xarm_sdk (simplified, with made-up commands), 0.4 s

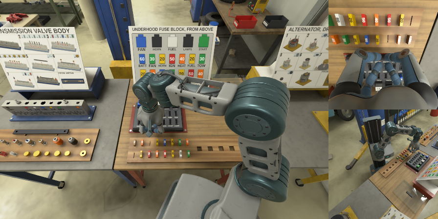R 249 395 101, 0 1 -100, 26 96 1, 20, tips 0 -20 156, 18 0 154, 0 19 154, -16 0 154. Base. Head 29 54. Camera 3 198 676, 51 28 -81, 48 -88 0
arm.set_servo_cartesian([249.3, 394.6, 101.0, 179.5, 0.1, 164.7])
arm.set_gripper_position(104)
arm.move_thumb(0.0, -19.9, 155.6)
arm.move_index(17.7, 0.0, 154.4)
arm.move_middle(0.0, 18.8, 154.2)
arm.move_ring(-16.4, 0.0, 154.5)
base.move(0.0, 0.0, 0.0)
head.move(29.0, 54.5)

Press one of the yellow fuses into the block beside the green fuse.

arm.set_servo_cartesian([219.3, 357.2, 74.0, 180.1, -0.1, 164.7])
arm.set_gripper_position(152)
arm.move_thumb(0.0, -24.0, 157.9)
arm.move_index(23.7, 0.0, 157.8)
arm.move_middle(0.0, 23.9, 157.6)
arm.move_ring(-23.6, 0.0, 157.9)
